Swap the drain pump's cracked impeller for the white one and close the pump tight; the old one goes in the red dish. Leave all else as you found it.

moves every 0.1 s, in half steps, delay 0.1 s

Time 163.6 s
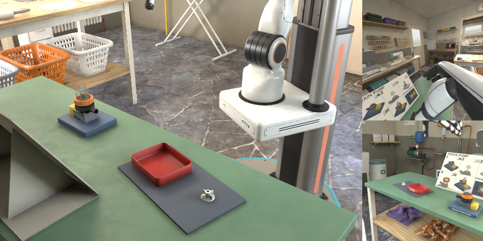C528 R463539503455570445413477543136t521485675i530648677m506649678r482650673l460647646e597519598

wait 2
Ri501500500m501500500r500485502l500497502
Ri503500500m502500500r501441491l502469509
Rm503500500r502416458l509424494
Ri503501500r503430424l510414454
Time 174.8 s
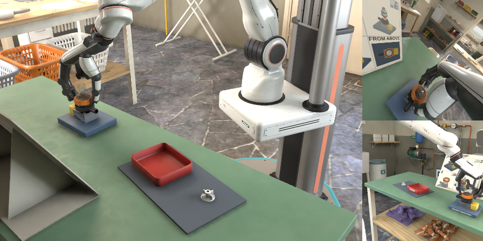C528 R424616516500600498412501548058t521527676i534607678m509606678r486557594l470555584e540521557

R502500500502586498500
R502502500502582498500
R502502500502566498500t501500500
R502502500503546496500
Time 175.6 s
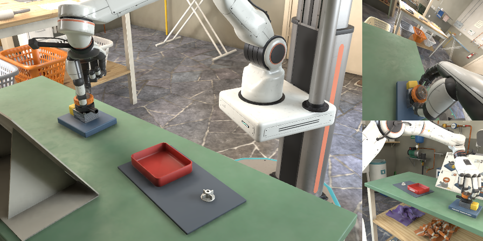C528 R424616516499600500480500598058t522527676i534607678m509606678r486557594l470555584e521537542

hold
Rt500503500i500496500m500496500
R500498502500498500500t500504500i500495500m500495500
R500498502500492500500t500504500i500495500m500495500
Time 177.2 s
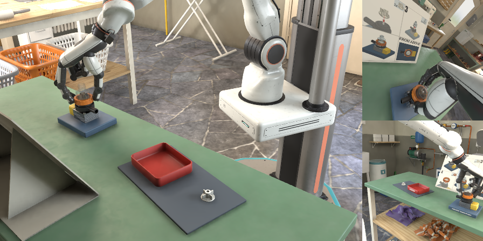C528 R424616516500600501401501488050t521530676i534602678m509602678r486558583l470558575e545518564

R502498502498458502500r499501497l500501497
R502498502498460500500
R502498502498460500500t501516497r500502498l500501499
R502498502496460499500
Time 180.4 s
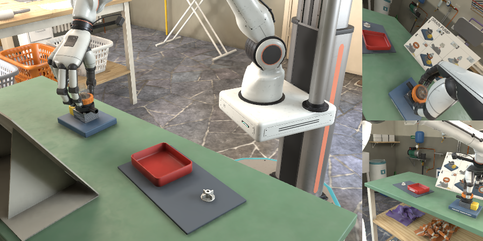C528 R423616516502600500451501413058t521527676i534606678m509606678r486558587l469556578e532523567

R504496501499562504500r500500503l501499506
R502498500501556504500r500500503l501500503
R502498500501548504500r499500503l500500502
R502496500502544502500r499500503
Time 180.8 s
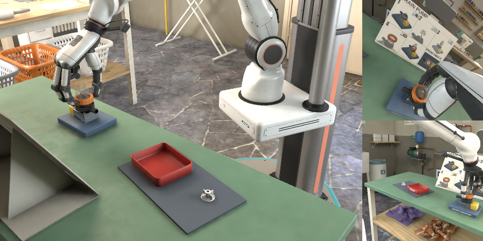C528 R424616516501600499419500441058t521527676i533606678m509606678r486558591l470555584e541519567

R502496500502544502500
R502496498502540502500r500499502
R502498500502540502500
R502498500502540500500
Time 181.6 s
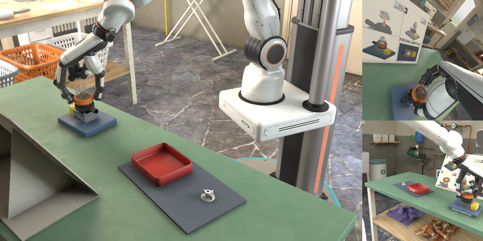C528 R424616516501600499400501505058t521527676i533606678m509606678r486557594l469555585e545518563

R500498500502572502500
R500498500504580501500
R502498500504586499500
R502500500504588499500
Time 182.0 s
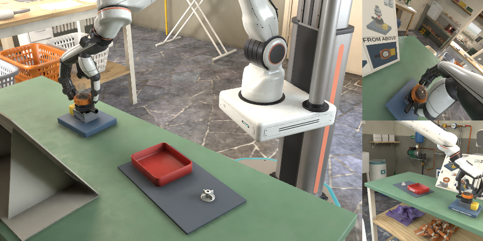C528 R424616516500600499420501560058t521527676i533606678m509606678r486557594l469555585e538522554

R500500500502588498500
R500500500502582498500
R502502500502568498500
R502502500503550496500
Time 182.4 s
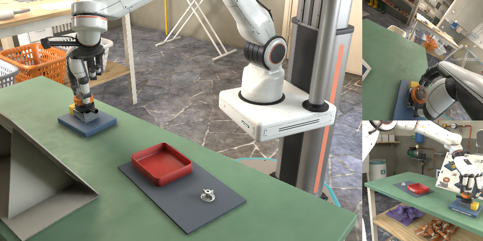C528 R424616516499600499469500595059t521526676i533606678m509606678r486557594l469555585e525533544

R502500500501526496500
hold
hold
hold
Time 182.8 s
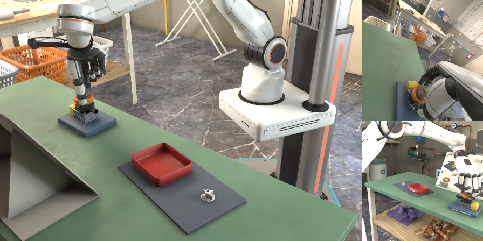C528 R424616516500600500480500598059t521526676i533606678m509606678r486557594l469555585e521537542

Rt500503500i500497500m500496500
R502498502500498500500t500505500i500495500m500495500
R502498502500492500500m500495500
R502498502500482500500t500499500i500495500m500494500
R502498502500456500500t500503499i500499499m500498499
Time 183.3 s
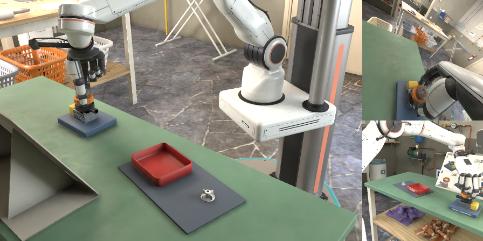C528 R424616516500600500473500596052t522528677i534602678m509601678r486557594l469555585e523536542

R502498502500430502500t500510498i500497499m500497498r500501497l501501497
R502498500500418502500t501517497i499495499m500495498r500500496l501501496
R502496502498412502500t501517497i499494499m500494498r500500496
R502496502498410502500i499493499m500493498r500500496l501501496
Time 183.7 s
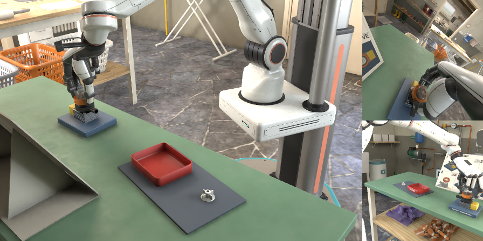C528 R424616516501600501425500566050t522530676i533602678m509601677r486557590l470556581e535524552

R502496502498406502500r500500496
R502496502498412502500r500501496l501501497
R504496503498428502500t500515498r500501496l500501497
R504498503496440501500
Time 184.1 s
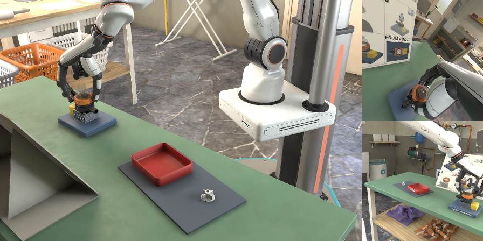C528 R424616516501600502400501507050t522531676i533602678m509601677r486558585l470558577e545518562

R502498502496450501500i499492499r500501496l500501497
R502498502498454502500
R502498502498458502500t500515497m500492498r500501497l500501497
R502498502496460499500r499502498
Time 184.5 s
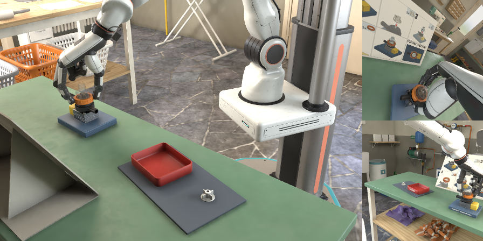C528 R424616516500600501403500475050t522531676i533602678m509601677r486558582l469559574e546517564

R502498502496462499500
R502498502498460500500
R502498502498458500500r500502499
R502498502498454500500
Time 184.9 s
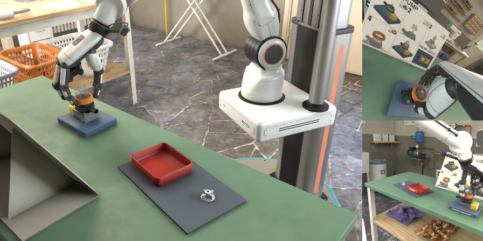C528 R424616516500600501415500447050t521531676i533602678m509602678r485560580l469559573e544518566

R500498502498450500500
R500498502498444500500
R502498502498438498500
R502498502498430498500
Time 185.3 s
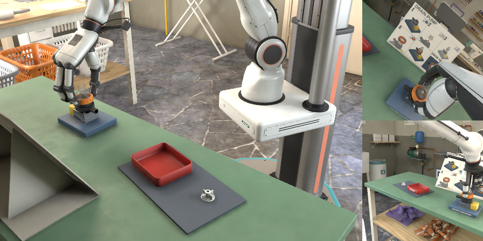C528 R424616516499600501448501415050t522531676i533602678m509601678r486561580l469559572e534522567

R500498500498424498500
R500498502498416498500
R500498502499416496500
R500498502499418496500
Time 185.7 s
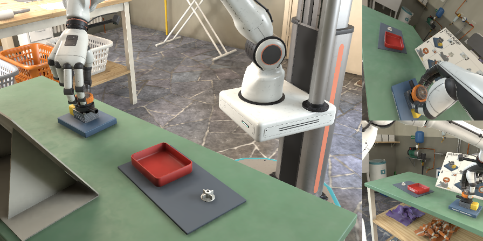C528 R423616516498600501498500400050t522531676i533602678m509601678r486561580l469559572e522528567

R500498502499424496500
R500498500501440496500
R502498500503460496500
R502498500501480496500
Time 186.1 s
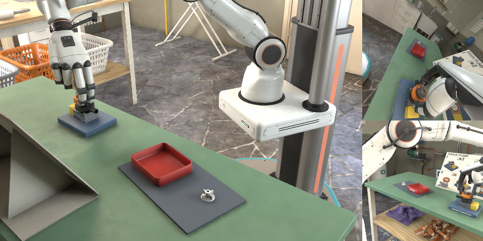C528 R423616516499600500549500413050t522531676i534602678m509601678r486561580l469559572e505545563

R502498500501494496500
hold
hold
Rt500509499i500495499m500495499
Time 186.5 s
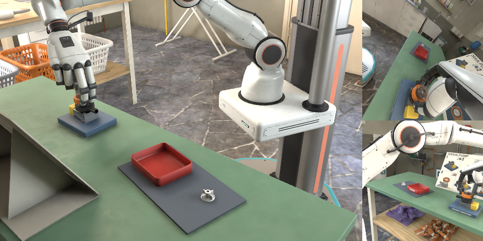C528 R423616516500600500552500414050t522531676i533602678m509601678r486561580l469559572e503547562

R502498502500502500500t500502500i500499500m500499500
R502498502500506500500t500499500i500501500m500501500
R502498502500516500500t500499500i500502500m500502500
R502498502500540500500t500498500i500502500m500502500
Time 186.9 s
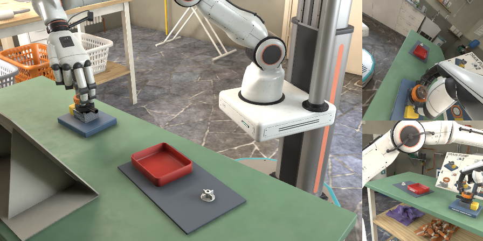C528 R423616516500600500548500412053t521529677i534603678m509603678r486561580l469559572e504546562

R502496502500562502500t501498500i500503500m500502500
R502496500500574502500t501498500m500502500
R504496501500582502500
R504496503499586504500r500497504l501497504
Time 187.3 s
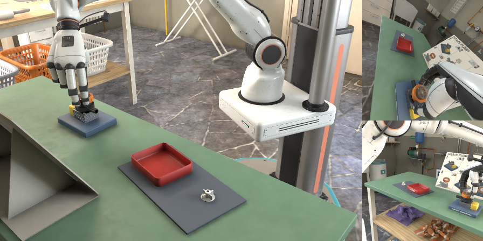C528 R423616516502600501495501400058t522527677i534606678m509606678r486561580l469559572e519531566

R504496503499582506500t499500500r500498504l501496505
R504496501499576506500r500497509l500499506
R502496500499570504500r500499506l500499504
R502496500499564504500
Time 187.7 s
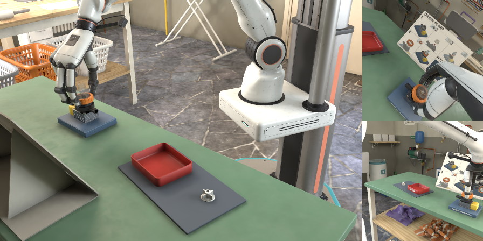C528 R424616516502600500440501420058t521527677i534607678m509606678r486558588l469556579e535521567

R502498500501556504500r500500503l501500502
R504496501501548504500r500500503l501500502
R504496501501544504500r500500503l501500502
R502496500502544502500r500500503l500500502
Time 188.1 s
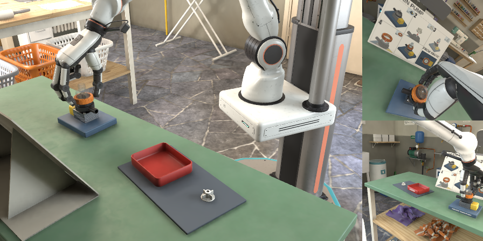C528 R424616516501600499414500448058t521527677i534607678m509606678r486558591l469556581e543518567

R502496498502542502500l500500503
R502498500502540502500r500499502
R502498500502540500500l501500502
R502496500502542500500
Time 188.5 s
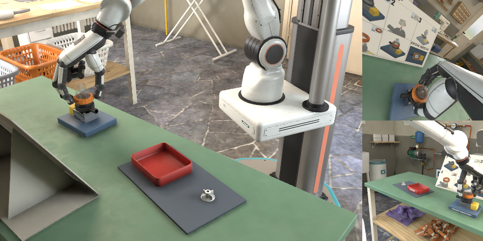C528 R424616516501600499403500478058t521527677i534607678m509606678r486557594l469556584e546517565

R502496500502546500500
R502498500504552501500
R500498500504562501500
R500498500502572500500
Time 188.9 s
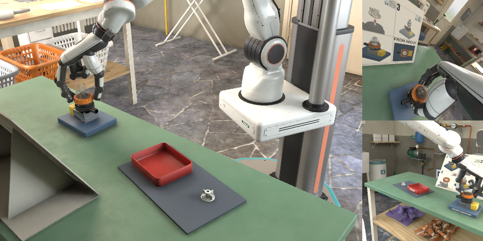C528 R424616516501600499401501511058t521527677i534607678m509606678r486557594l470556585e545518563

R500496500502580500500
R500498500504586501500
R502500500504588499500
R502500500502588498500
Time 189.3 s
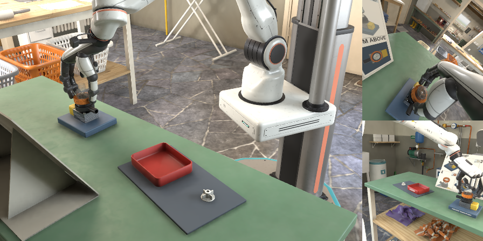C528 R424615516499600499426500567058t521527677i534607678m509606678r486557594l470556585e538522554

R502500500502582498500
R502500500503568496500
R502502498503550496500
R502502500500526498500
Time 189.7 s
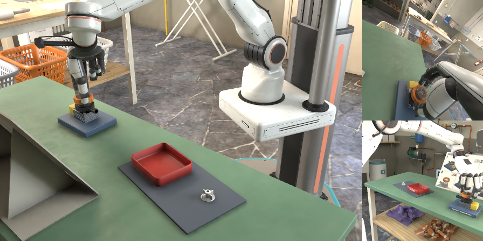C528 R424615516499600500476500597058t521527677i534607678m509606678r486557594l470556585e522536542

R502500502500508498500
R502498502
hold
Rt500504500i500496500m500496500
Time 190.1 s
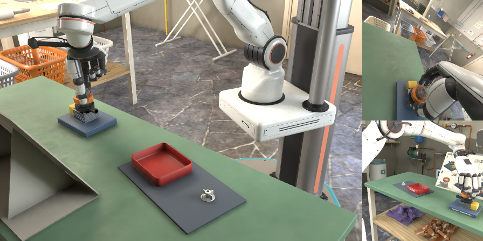C528 R424616516500600500480500598058t521527677i534607678m509606678r486557594l470556585e521537542

Rt500505500i500494500m500495500
R502498502500498500500t500505500i500494500m500495500
R502498502500492500500t501500500i500499500m500499500
R502498502500480500500t501507499i499497499m500497499r500500498l500500499
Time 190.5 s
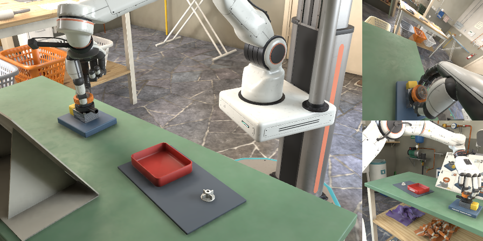C528 R424616516500600500477500597052t521529677i534602678m509602678r486557594l470556585e522537542

R502498502500452500500t501513498i499494499m500494498r500500496l500500496
R500496502500428502500t500518496i499492498m500493497r500500496l501500496
R502496502500418502500t500517497m500493498r500500496l501501496
R502496502498412502500t501517497i499492499m500492498r500500496l501501496
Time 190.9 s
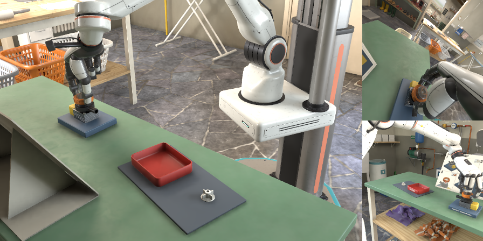C528 R424616516501600501435500576050t521530676i534601678m509601678r486557590l470556581e533526549

R501496504498410502500i499492499r500500496
R502496502498408502500t501517497r500501496l500501497
R502496502498414502500r500501496l500501497
R504498503498428502500
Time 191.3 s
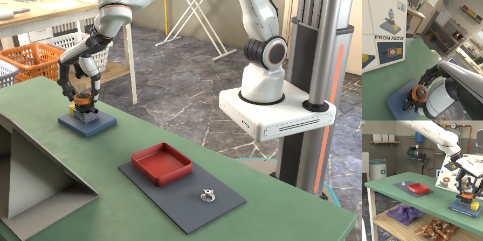C528 R424616516501600501402501518050t521530677i534601678m509601678r486557585l470558576e544519560

R504498503496442501500r499501496l500501497
R502498502496450501500
R502498502498456502500
R502498502498458502500r500502498l500501498
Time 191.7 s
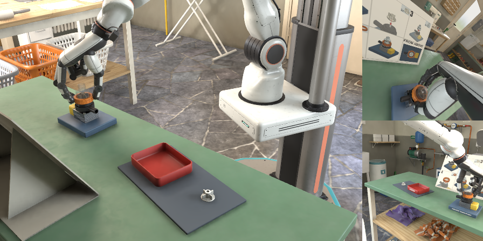C528 R424615516500600501402500479050t521531677i534602678m509601678r486558581l469559573e546517565

R502498502496460499500
R502496502498460500500
R502498502498460500500r499502499
R502498502498456500500
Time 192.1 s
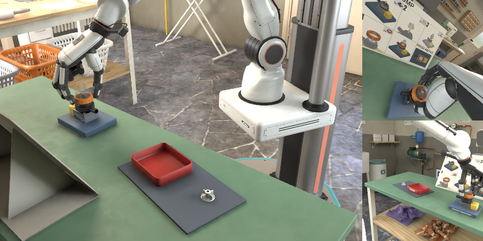C528 R424615516500600501411500454050t521531677i534602678m509601678r486560580l469560572e545518566

R502498502498452500500
R500496502496450497500
R500496502496446497500
R502498502498438498500
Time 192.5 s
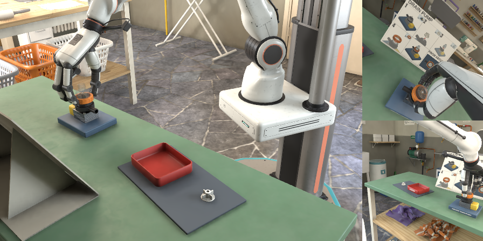C528 R424615516500600501438500422050t521530677i534602678m509601678r485561579l469560572e537520567

R502496502498430500500
R500496502498424498500
R500496500498416498500
R500496500499416496500
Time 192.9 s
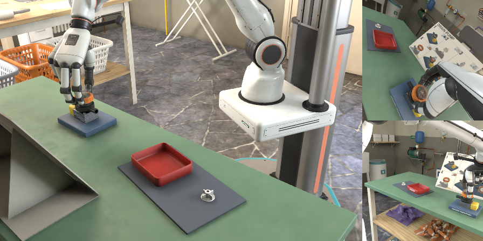C528 R423615516498600501492500400050t521530677i534602678m509601678r485561579l469560572e522529567

R500498502499420496500
R500498502501428496500
R502496500501442496500
R502498500501460496500
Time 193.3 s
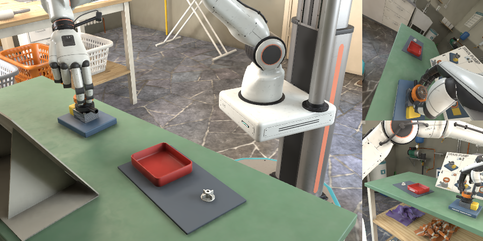C528 R423615516499600500544500410050t522531677i534602678m509601678r485561579l469560572e506543563

R502498500501482496500
hold
hold
Rt500513497i499493498m500493498
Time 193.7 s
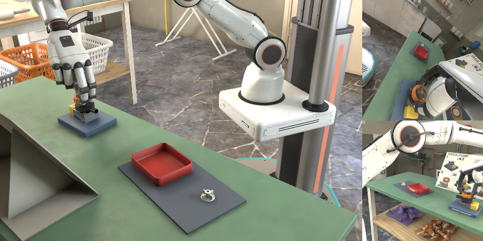C528 R423615516500600500551500414050t521531677i534602678m509601678r485561579l469560572e503547562

Rt500505499i500497499m500497499
R502496502500506500500t500499500i500501500m500501500
R502496502500516500500i500502500
R502496502500540500500t500499500i500502500m500502500
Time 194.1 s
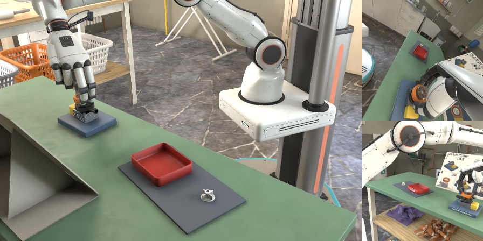C528 R424615516501600500546500411053t521529677i534603678m509603678r485561579l469560572e505545563

R502498502500562502500t501498500i500502500m500502500
R504496503500576502500t501497500i500503500m500503500
R504496501500582502500t501497500
R502496500499584504500t500499500r500499502l500499502
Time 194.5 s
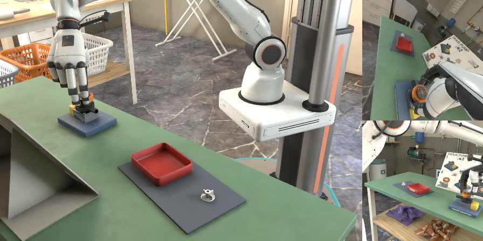C528 R424615516502600501494501400059t522526677i534606678m509606678r485561579l469560572e519531566

R502496502499582506500r501495505l502496504
R504496503499578506500r501497509l500498506
R504496501499570504500i500499500r501499505l501497505
R504498501499562504500r500500504l501499507
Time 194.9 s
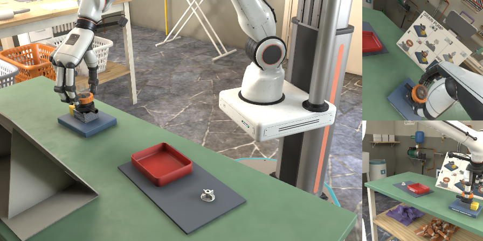C528 R424615516502600500440501420059t522526677i534607678m509606678r487557587l469556578e535521567

R502498500501556504500r499500503l501499506
R504496501501552504500l501500505
R502496500502546502500r500500503
R502496500502542502500r500500503
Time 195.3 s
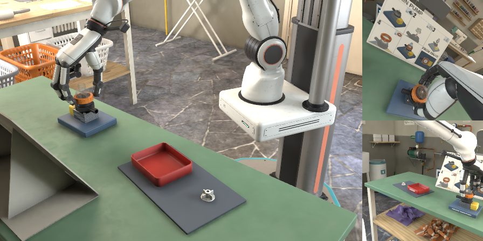C528 R424615516501600499414501450059t522526677i534606678m509606678r486557590l470555584e543518567

R502498498502540502500r500500503
R502498500502538502500
R502498500502540500500
R502496500502544500500r500500501
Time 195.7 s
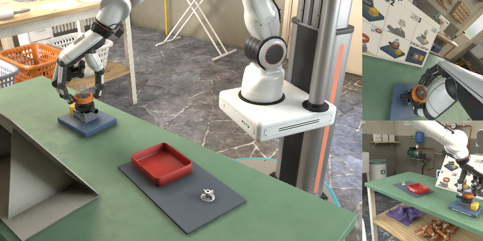C528 R424615516501600499402501478059t522526677i534606678m509606678r486557593l470555584e546517565

R502498500504548501500
R502498500504552501500
R502498500502564500500
R502498500502576500500
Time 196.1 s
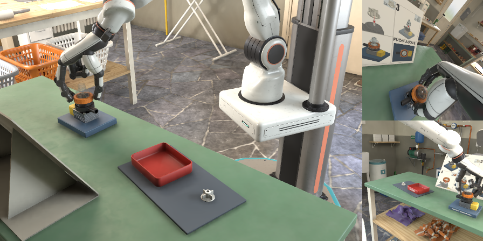C528 R424615516501600499401501512059t522526677i534606678m509606678r486557594l470555584e545518563

R500498500504584501500
R500498500504588501500
R500500500504590499500
R502500500502588498500
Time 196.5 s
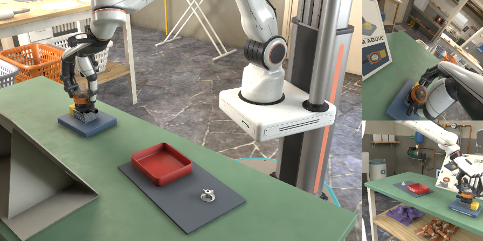C528 R424615516499600499428500570059t522526677i534606678m509606678r486557594l470555584e538522554

R502502500502578498500
R502502500503564496500
R502502500501544496500
R502502500500522498500
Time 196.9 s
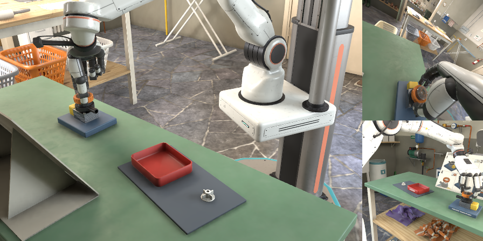C528 R424615516499600500475500597059t522526677i534606678m509606678r486557594l470555584e524534543

R502500502
hold
hold
Rt500505500i500495500m500495500
R502498502500498500500m500494500
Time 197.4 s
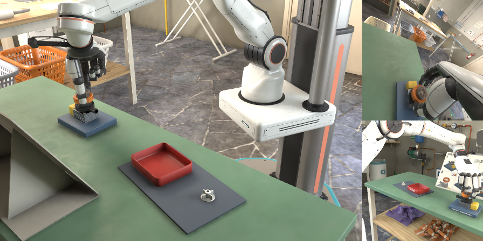C528 R424615516500600500480500598059t522526677i534606678m509606678r486557594l470555584e521537542

R502498502500492500500t500505500i500495500m500494500
R502498502500482500500t500501500i499499500m500499500
R502498502500456500500t500507499i499497500m500497499r500500499l500500499
R502496502500432500500t500514498i499494499m500494498r500500496l500500496
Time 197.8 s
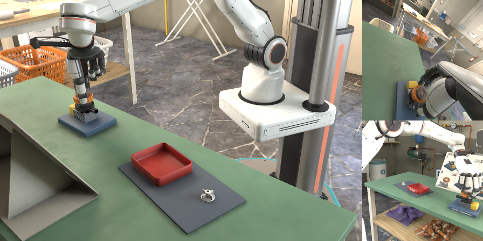C528 R424615516500600500469500595053t522528677i534602678m509602679r486557594l470555584e525533544

R502496502500418500500t500518496i499492498m500492497l501501496
R502498502498412502500r500500496l501501496
R504496503498410502500t500518497i499491499m500491498r500500496l501501496
R504496503498408502500r500500496
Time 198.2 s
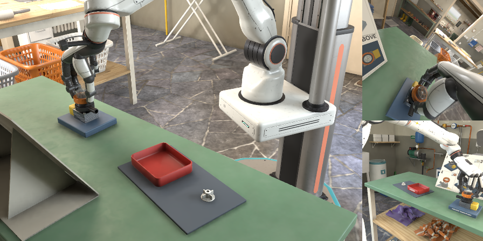C528 R423615516501600501424500565050t522529676i533601678m509601678r486557590l470556580e536524552

R504496503498414502500r500501496l500501497
R504498503498428502500i499491498r500501496l500501497
R504498503496440501500
R503498505496448501500r500501496l500501497
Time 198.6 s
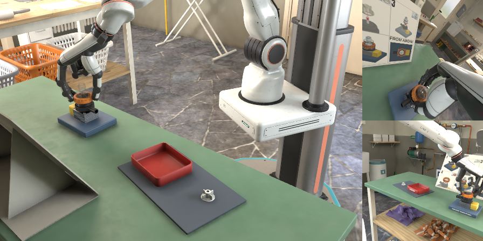C528 R424615516501600502400501501050t522530677i534601678m509602678r486558584l470557576e545518563

R501498504496454501500
R502498502498458500500
R502498502498462500500r499502498l500501499
R502498502498460500500
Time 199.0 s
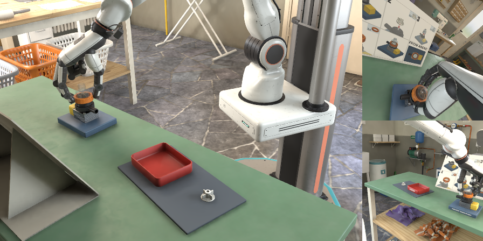C528 R424615516500600501405500468050t521530677i534601678m509602678r486558581l469558573e545517566

R501498504498458500500
R501498504496458499500
R502498502496454499500
R502498502498450500500
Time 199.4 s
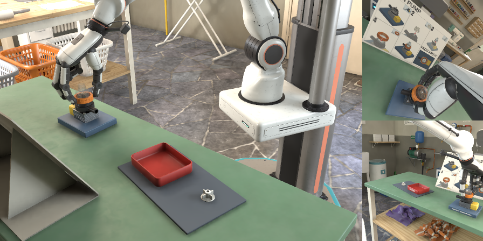C528 R424615516499600501420500440050t522530677i534601678m509602679r486560580l469559572e541519567

R502498502498446498500
R502498502498436498500
R500498502498430498500
R500498502498422498500
